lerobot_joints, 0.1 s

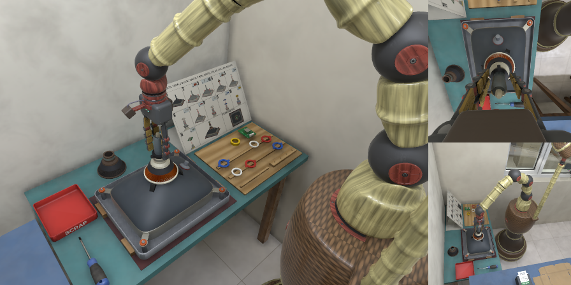R joints -14 20 29 85 0 46 115, 613 151 240, 0 0 -100, -98 18 0, 53. Torso joints 227. Base. Camera 81 609 834, 45 -63 -63, -79 -61 5
{"j1.pos": -14.4, "j2.pos": 19.5, "j3.pos": 29.0, "j4.pos": 85.5, "j5.pos": 0.1, "j6.pos": 45.6, "j7.pos": 114.5, "grip.pos": 40, "t1.pos": 227.5, "forward.pos": 0.0, "left.pos": 0.0, "turn_left.pos": 0.0}

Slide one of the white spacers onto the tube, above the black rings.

{"j1.pos": -13.7, "j2.pos": 18.8, "j3.pos": 29.1, "j4.pos": 86.1, "j5.pos": 0.1, "j6.pos": 45.6, "j7.pos": 113.8, "grip.pos": 40, "t1.pos": 227.5, "forward.pos": 0.0, "left.pos": 0.0, "turn_left.pos": 0.0}
